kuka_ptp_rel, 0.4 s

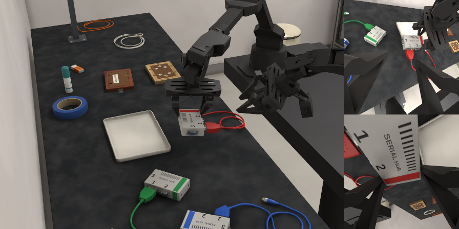R joints 42 40 60 -14 88 145, 465 -165 102, 5 -27 -96, 98 -19 10, 59. L joints 62 15 94 -41 30 -117, 381 6 205, 61 -46 -64, -51 -85 12, 50. Camera 811 897 773, -23 -82 -52, -96 29 -4

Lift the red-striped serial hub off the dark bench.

R: PTP_REL {A1 -0.21, A2 0.88, A3 -1.21, A4 2.91, A5 2.93, A6 15.21}
R: GRIP(54.8)
L: PTP_REL {A1 3.37, A2 17.70, A3 -19.46, A4 4.26, A5 13.56, A6 -5.36}
